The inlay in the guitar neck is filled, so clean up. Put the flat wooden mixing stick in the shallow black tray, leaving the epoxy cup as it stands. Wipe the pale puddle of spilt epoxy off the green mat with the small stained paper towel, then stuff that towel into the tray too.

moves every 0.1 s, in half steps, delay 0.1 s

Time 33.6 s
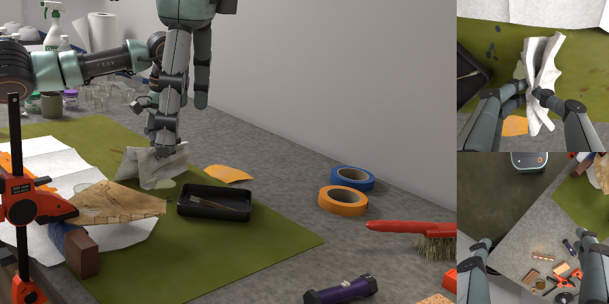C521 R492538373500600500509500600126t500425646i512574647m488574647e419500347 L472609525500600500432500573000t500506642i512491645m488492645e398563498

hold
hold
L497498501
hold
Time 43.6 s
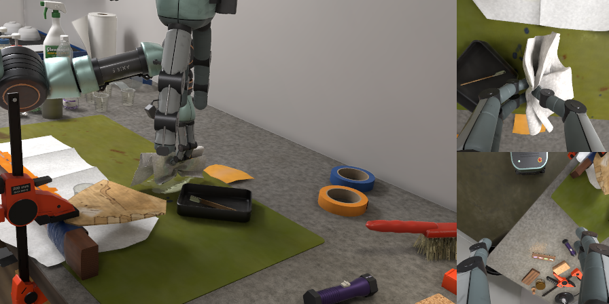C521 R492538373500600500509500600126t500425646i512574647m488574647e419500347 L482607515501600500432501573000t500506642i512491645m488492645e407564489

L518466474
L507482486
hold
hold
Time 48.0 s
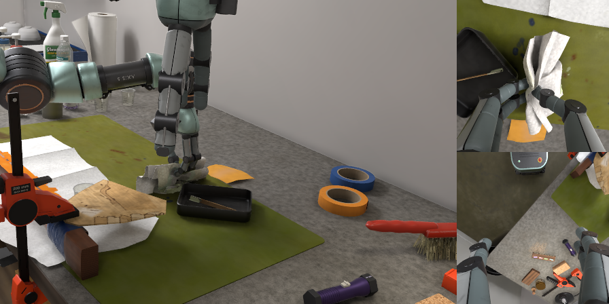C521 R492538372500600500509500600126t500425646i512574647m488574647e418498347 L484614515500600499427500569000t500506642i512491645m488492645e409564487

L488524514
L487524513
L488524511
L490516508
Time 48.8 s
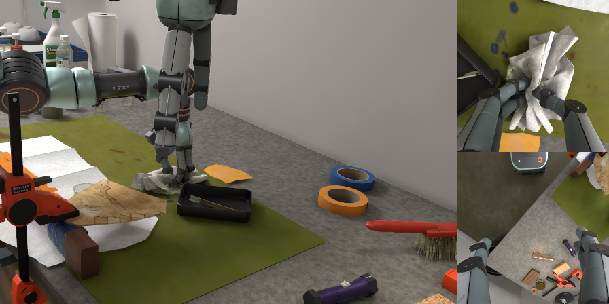C521 R492538372500600500509500600126t500425646i512574647m488574647e418498347 L481623520500600500427500569000t500506642i512491645m488492645e407565488

L503498492
L505498496
L504496498i500516493
L502496501
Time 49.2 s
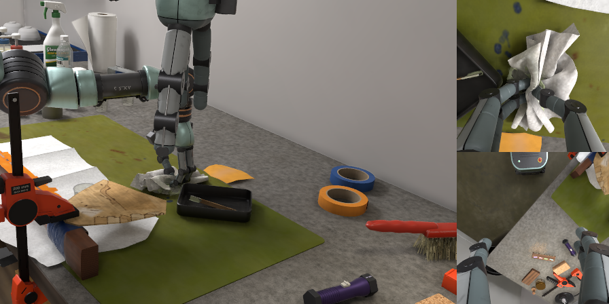C521 R492538372500600500509500600126t500425646i512574647m488574647e418498347 L482623519500600500427500569000t500506642i512491645m488492645e408565487

L499496504
L498496506m500516493
L494498505
L491498503
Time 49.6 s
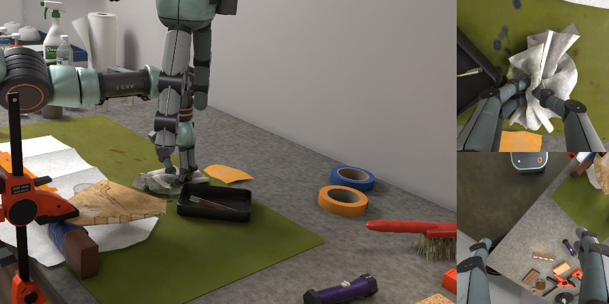C521 R492538372500600500509500600126t500425646i512574647m488574647e418498347 L482623520500600499427500569000t500506642i512491645m488492645e409564487

L488498499i500517492
L488496497
L488496492
L492498490
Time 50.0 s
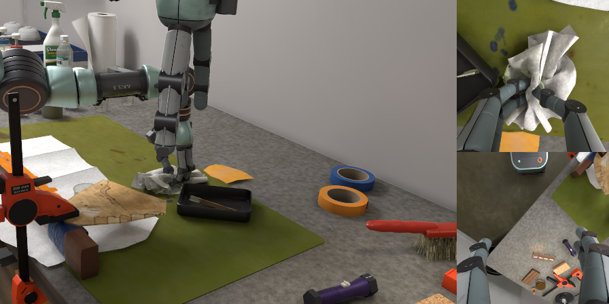C521 R492538372500600500509500600126t500425646i512574647m488574647e418498347 L481623520500600500427500569000t500506642i512491645m488492645e408565488

L495498489t500481489
L501496488
L502496489
L506496495
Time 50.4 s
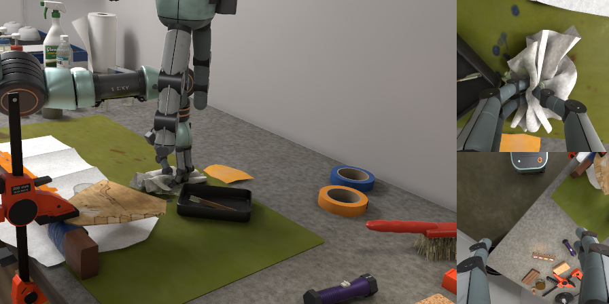C521 R492538373500600500509500600126t500425646i512574647m488574647e418498347 L481623519500600500427500569000t500506642i512491645m488492645e407566488

L508496498
L508496503
L502498508
L495498511
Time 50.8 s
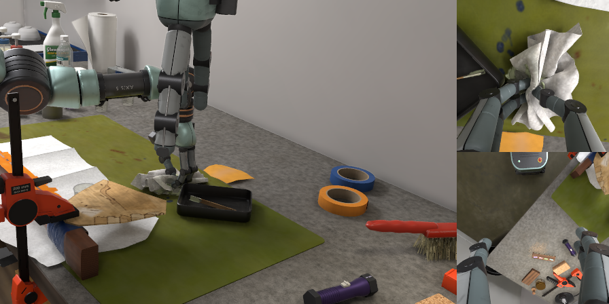C521 R492538372500600500509500600126t500425646i512574647m488574647e418498347 L483623519500600499427500569000t500506642i512491645m488492645e409564486

L489498512
L486498510
L483496503
L482496498
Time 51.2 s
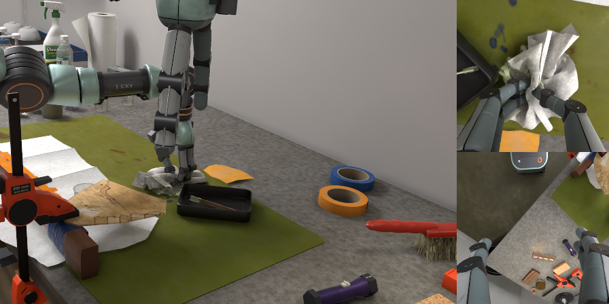C521 R492538372500600500509500600126t500425646i512574647m488574647e418498347 L482623521500600499427501569000t500506642i512491645m488492645e409563487

L483496493
L486498488
L492496483
L500496483
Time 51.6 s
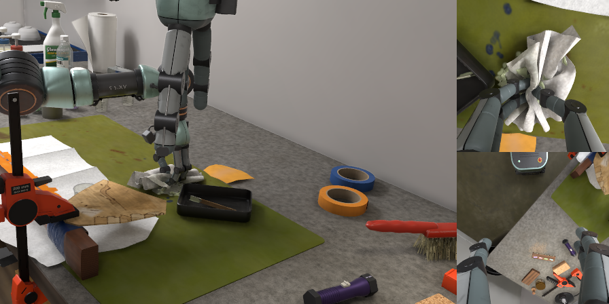C521 R492538373500600500509500600126t500425646i512574647m488574647e418498347 L479623521500600500427500569000t500506642i512491645m488492645e405566489

L505496486
L510498492
L513496499
L510496507
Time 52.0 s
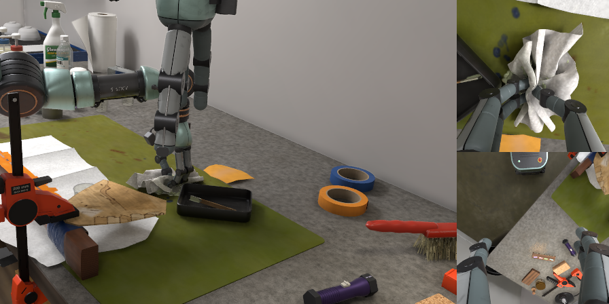C521 R492538372500600500509500600126t500425646i512574647m488574647e418498347 L481623519500600499427500569000t500506642i512491645m488492645e406566488

L505496513
L497498515
L491496516
L484496513
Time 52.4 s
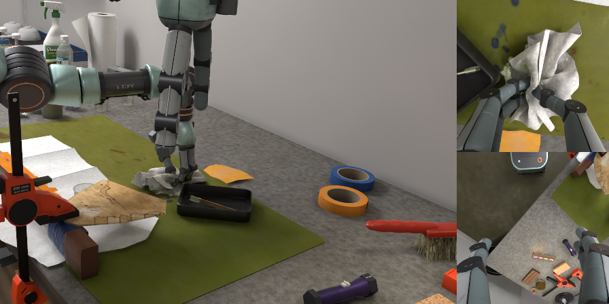C521 R492538372500600500509500600126t500425646i512574647m488574647e418498347 L482623521500600499427500569000t500506642i512491645m488492645e410563487

L477496509
L476498500
L477498491
L484498482
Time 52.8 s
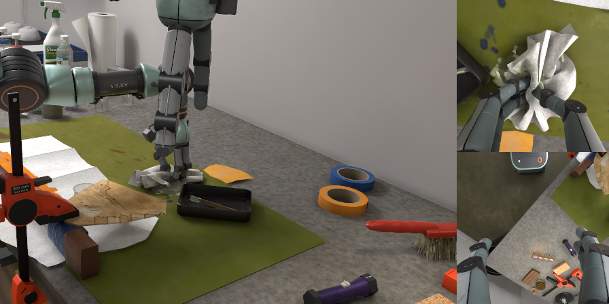C521 R492538373500600500509500600126t500425646i512574647m488574647e418498347 L479623523500600500427500569000t500506642i512491645m488492645e406565490

L487496479
L494496484
hold
hold
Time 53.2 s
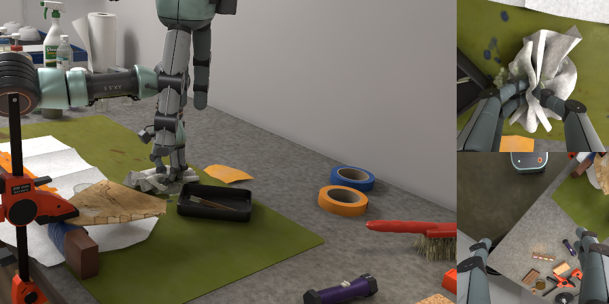C521 R492538372500600500509500600126t500425646i512574647m488574647e418498347 L477623520500600500427500569000t500506642i512491645m488492645e402568491

hold
hold
L503496492
L508496488
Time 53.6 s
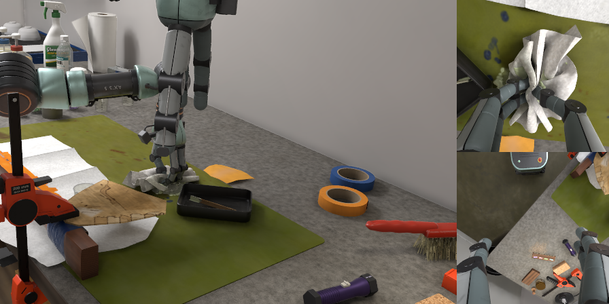C521 R492538372500600500509500600126t500425646i512574647m488574647e418498347 L477623520500600500427500569000t500506642i512491645m488492645e402568491

L514496490
L517496497
L514498507
L510498514
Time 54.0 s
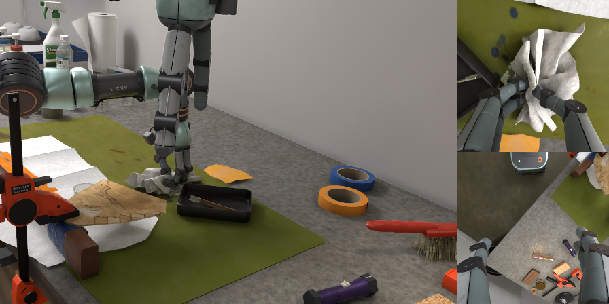C521 R492538372500600500509500600126t500425646i512574647m488574647e418498347 L480623519500600499427500569000t500506642i512491645m488492645e406566488

L499496519
L492496519
L483496518
L476496510
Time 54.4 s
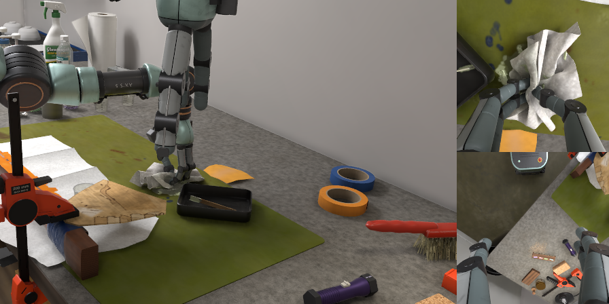C521 R492538372500600500509500600126t500425646i512574647m488574647e418498347 L481623523500600499427500569000t500506642i512491645m488492645e409563488

L473496501
L477496491
L482498483
L490498479
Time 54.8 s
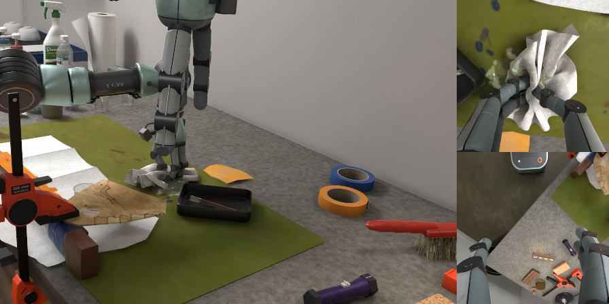C521 R492538373500600500509500600126t500425646i512574647m488574647e418498347 L477623523500600500427500569000t500506642i512491645m488492645e404566491

L499496480
L507496483
L511496491
L511498498
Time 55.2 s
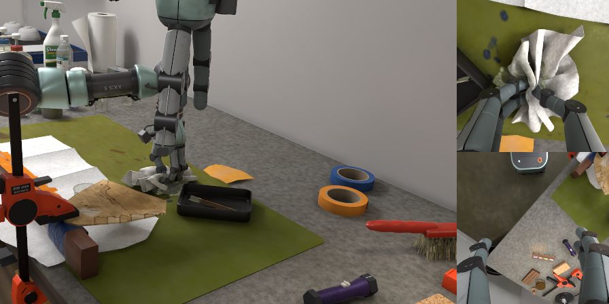C521 R492538372500600500509500600126t500425646i512574647m488574647e418498347 L477623520500600500427500569000t500506642i512491645m488492645e402567491

L511496505
L507496507
L502496511
L495498511
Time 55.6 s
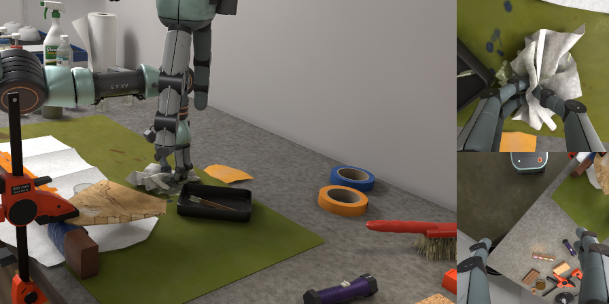C521 R492538372500600500509500600126t500425646i512574647m488574647e418498347 L480623521500600499427500569000t500506642i512491645m488492645e406565489

L489496509
L485496504
L486492500
L488484497
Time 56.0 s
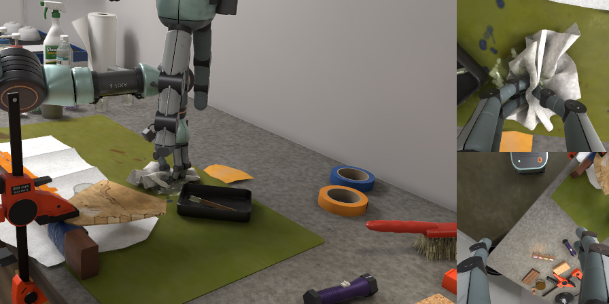C521 R492538372500600500509500600126t500425646i512574647m488574647e418498347 L479623523500600500427500569000t500506642i512491645m488492645e406565490

L491468496
L493452495
L496442495
L499442494
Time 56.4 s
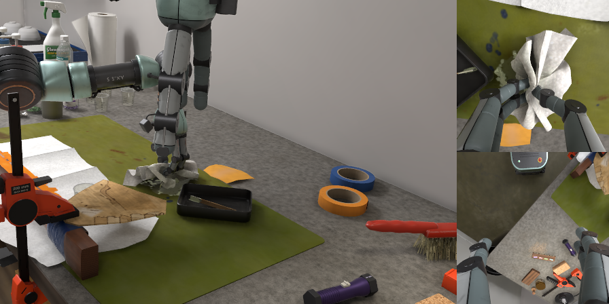C521 R492538373500600500509500600126t500425646i512574647m488574647e418498347 L477617523500600500427500569000t500506642i512491645m488492645e403565492

L507444486
L518446471
L529452454
L537452443
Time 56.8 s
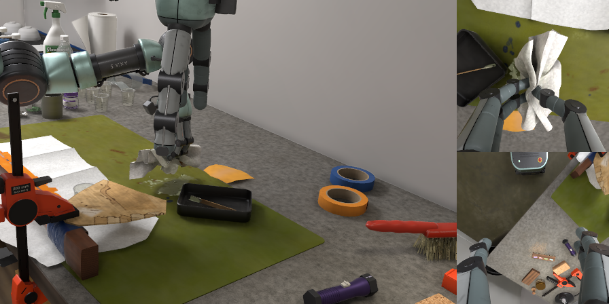C521 R492538373500600500509500600126t500425646i512574647m488574647e418498347 L480606520500600500427500569000t500506642i512491645m488492645e405562492

L541456436
L539458439
L530466453
L520474468
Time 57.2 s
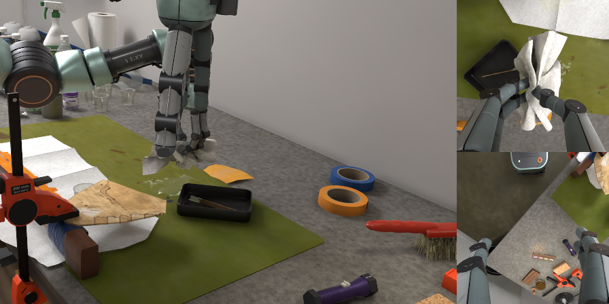C521 R492538372500600500509500600126t500425646i512574647m488574647e418498347 L489598508500600500427500569000t500506642i512491645m488492645e414560484

L507486483
hold
hold
hold
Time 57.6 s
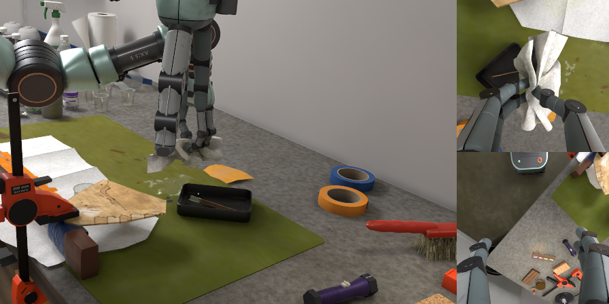C521 R492538372500600500509500600126t500425646i512574647m488574647e418498347 L491595505500600500427500569000t500506642i512491645m488492645e417558481

hold
hold
hold
hold
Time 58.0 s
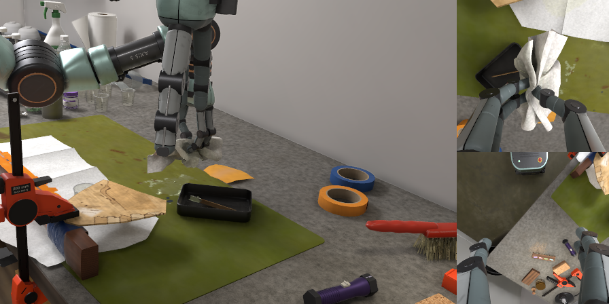C521 R492538372500600500509500600126t500425646i512574647m488574647e418498347 L491596505500600500427500569000t500506642i512491645m488492645e417558481

hold
hold
hold
hold
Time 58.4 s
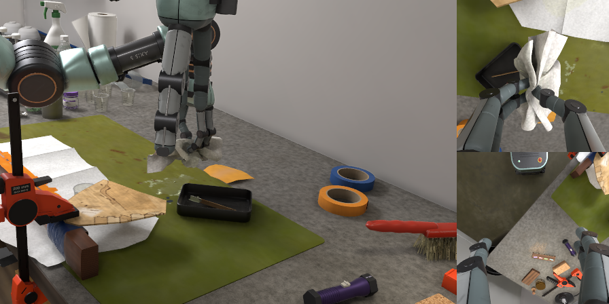C521 R492538372500600500509500600126t500425646i512574647m488574647e418498347 L491596505500600500427500569000t500506642i512491645m488492645e417558481

hold
hold
hold
hold
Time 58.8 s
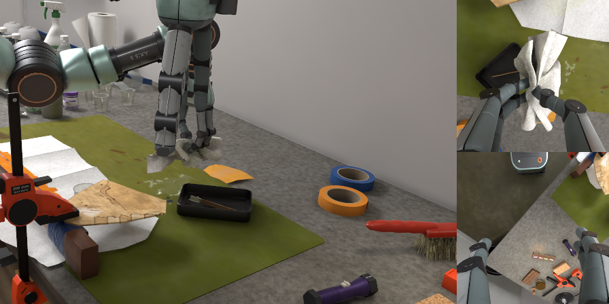C521 R492538372500600500509500600126t500425646i512574647m488574647e418498347 L491596505500600500427500569000t500506642i512491645m488492645e417558481

hold
hold
hold
hold
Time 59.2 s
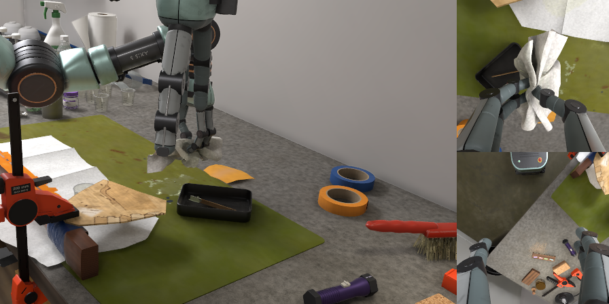C521 R492538372500600500509500600126t500425646i512574647m488574647e418498347 L491596505500600500427500569000t500506642i512491645m488492645e417558481

hold
L498502503501494498500
L500508510501486496500
L502516518501474496500
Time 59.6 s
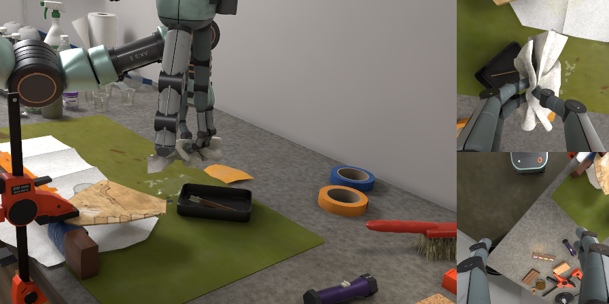C521 R492538372500600500509500600126t500425646i512574647m488574647e418498347 L491596505501600500426501567000t500506642i512491645m488492645e417559481

L505520525500466493500
L505524528501462491500
L504526529501462491500
L504526529501462491500
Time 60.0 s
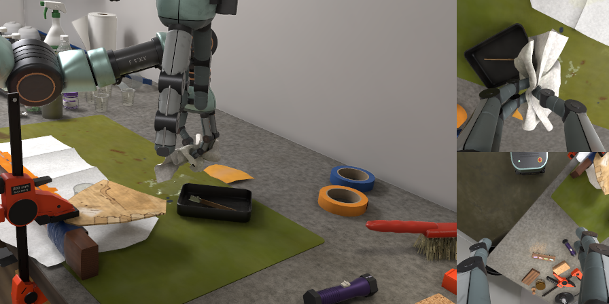C521 R492538373500600500509500600126t500425646i512574647m488574647e418498347 L492601511505600501412504547000t500506642i512491645m488492645e416559483

L505526528500462493500
L503528521502470494500
L501526513501480496500
L497530505
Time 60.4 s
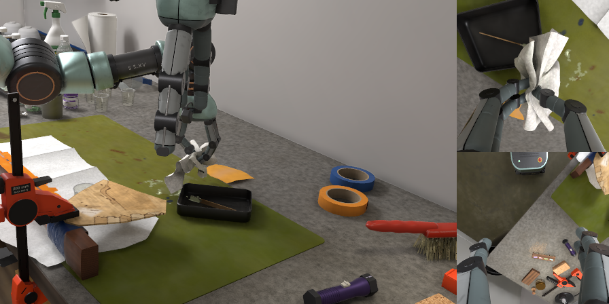C521 R492538373500600500509500600126t500425646i512574647m488574647e418498347 L494607517509600503404508526000t500506642i512491645m488492645e415558484

L494530501
L494532498
L495528497
L495528497
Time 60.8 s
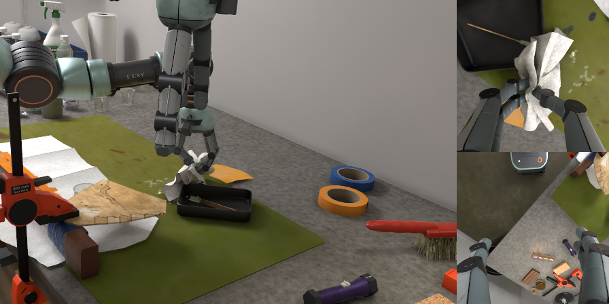C521 R492538372500600500509500600126t500425646i512574647m488574647e418498347 L494614517510599503403509523000t500506642i512491645m488492645e414560484

L495530497
L494530498
L494526498
L493518500
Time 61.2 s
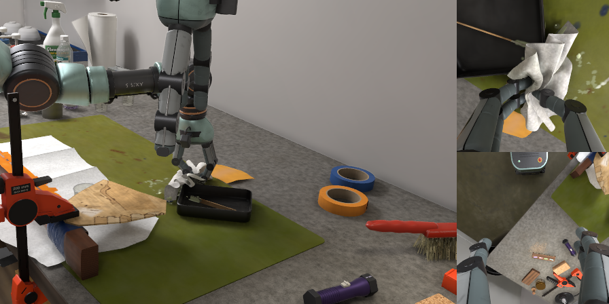C521 R492538372500600500509500600126t500425646i512574647m488574647e418498347 L493621517510599503403509523000t500506642i512491645m488492645e414561483

L494508501
L494502501
L493498500
L491496499
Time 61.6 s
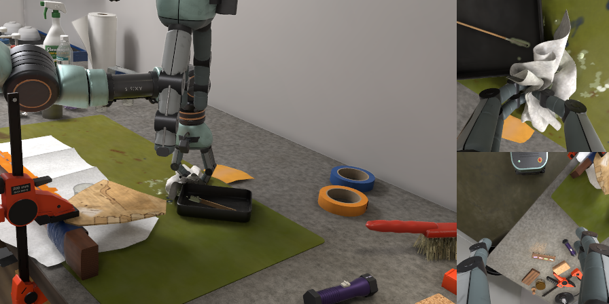C521 R492538372500600500509500600126t500425646i512574647m488574647e418498347 L493623518510599503403509523000t500506642i512491645m488492645e414561483

L489496498
L491496496
L493496493
L494496491
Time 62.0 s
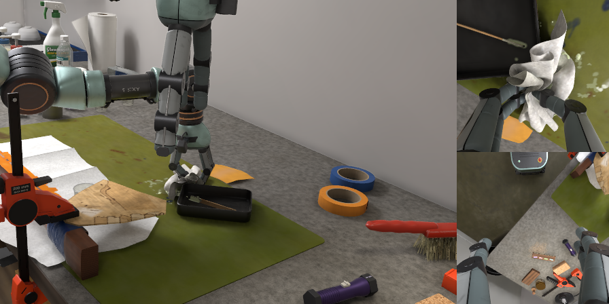C521 R492538373500600500509500600126t500425646i512574647m488574647e418498347 L492623518510599503403509523000t500506642i512491645m488492645e413563483

L497496491
L500496493
L502496494
L502496497
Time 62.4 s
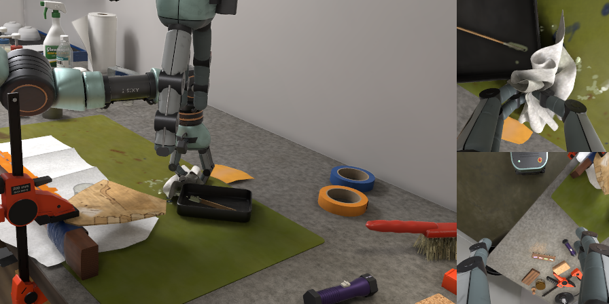C521 R492538373500600500509500600126t500425646i512574647m488574647e418498347 L492623517510599503403509523000t500506642i512491645m488492645e412564483

L503496499
L502496501
L501498503
L498496503
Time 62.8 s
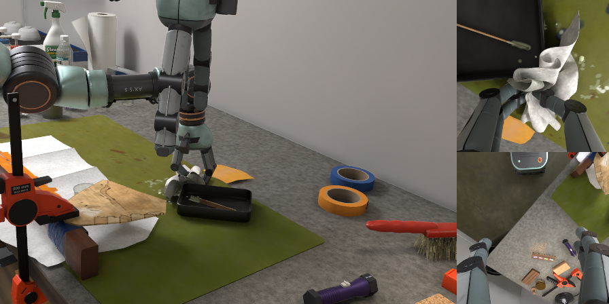C521 R492538372500600500509500600126t500425646i512574647m488574647e418498347 L493623517510599503403509523000t500506642i512491645m488492645e414562482

L493496503
L489496502
L488496499
L489496498
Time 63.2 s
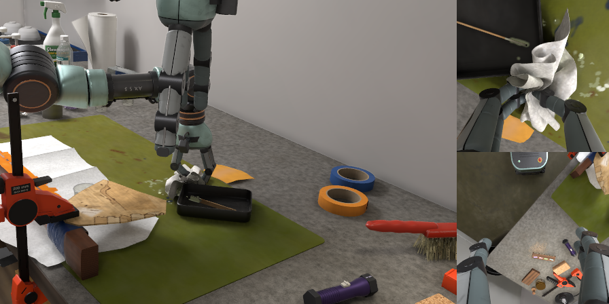C521 R492538372500600500509500600126t500425646i512574647m488574647e418498347 L493623518510599503403509523000t500506642i512491645m488492645e414562483

L491496496
L493496493
L494498491
L497496491
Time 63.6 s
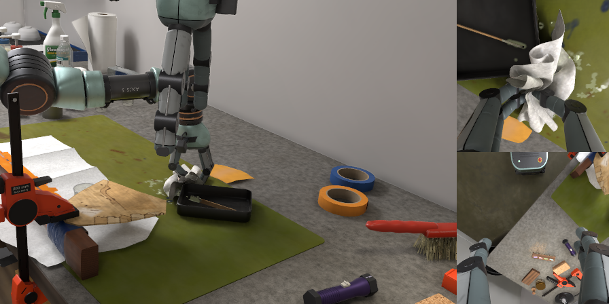C521 R492538373500600500509500600126t500425646i512574647m488574647e418498347 L492623517510599503403509523000t500506642i512491645m488492645e412563483

L500496493
L502496494
L502496497
L501496498
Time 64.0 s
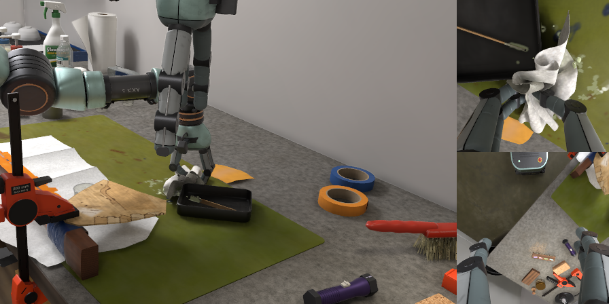C521 R492538373500600500509500600126t500425646i512574647m488574647e418498347 L492623517510599503403509523000t500506642i512491645m488492645e413563483

L500496500
L493498500
L488496499
L481496499
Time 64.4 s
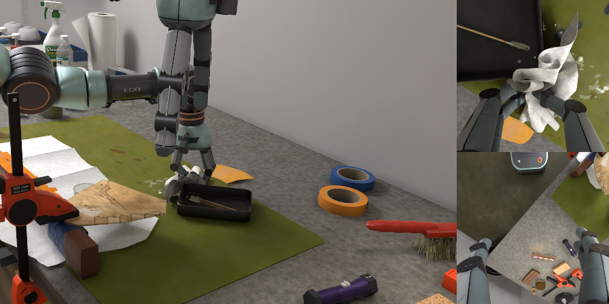C521 R492538372500600500509500600126t500425646i512574647m488574647e418498347 L493623517510599503403509523000t500506642i512491645m488492645e414562483

L477496499
L477498499
L478498497
L478496497
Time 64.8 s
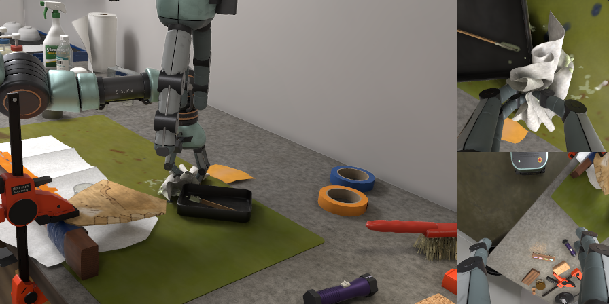C521 R492538373500600500509500600126t500425646i512574647m488574647e418498347 L489623517510599503403509523000t500506642i512491645m488492645e409566485

L477496499
L477496499
L477496499
L478496497
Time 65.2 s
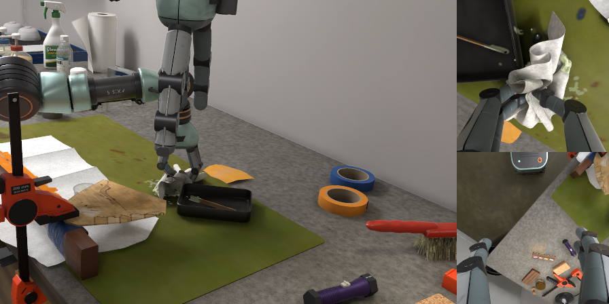C521 R492538372500600500509500600126t500425646i512574647m488574647e418498347 L485623517510599503403509523000t500506642i512491645m488492645e404569488

L478498497
L486498495
hold
hold
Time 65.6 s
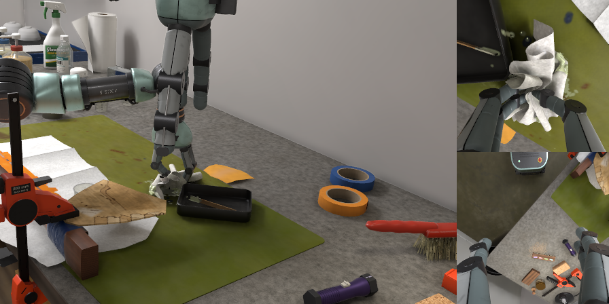C521 R492538373500600500509500600126t500425646i512574647m488574647e418498347 L482623517510599503403509523000t500506642i512491645m488492645e400570490

hold
L490496493
L483496489
L480496486
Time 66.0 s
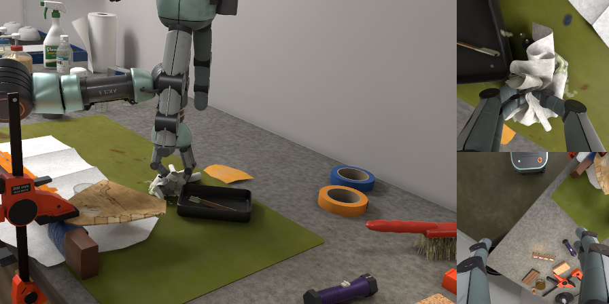C521 R492538372500600500509500600126t500425646i512574647m488574647e418498347 L481623516510599503403509523000t500506642i512491645m488492645e400571490

L483496486
L487496484
L491498482
L492498480
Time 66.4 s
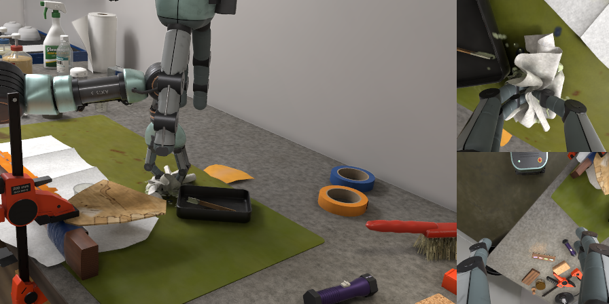C521 R492538372500600500509500600126t500425646i512574647m488574647e418498347 L479623514510599503403509523000t500506642i512491645m488492645e396572492

L492498480
L487498487
L484496491t500483491i500515493m500514493
L484496499t500488495i500511496m500510496
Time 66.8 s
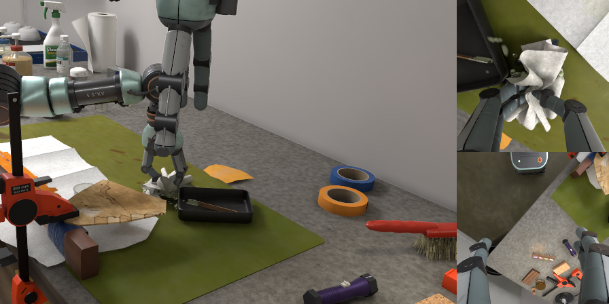C521 R492538372500600500509500600126t500425646i512574647m488574647e418498347 L477623511510599503403509523000t500506642i512491645m488492645e394574492

L487496505t500488494i500511495
L489496512t500487493i500513495m500511495
L491498516t500486492m500512494
L490498518t500485492i500514494m500513494
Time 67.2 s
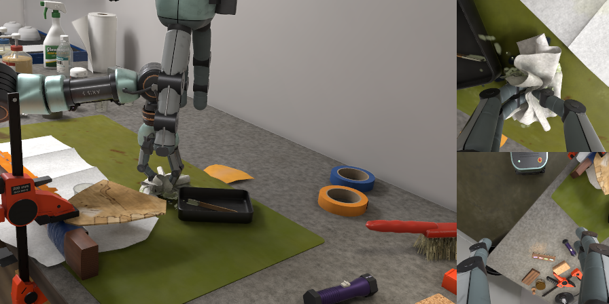C521 R492538372500600500509500600126t500425646i512574647m488574647e418498347 L475623512510599503403509523000t500506643i512491645m488492645e391573494

L488496518
L485496519t500484492
L485496521t500484491i500515493m500514493
L490498522t500483491
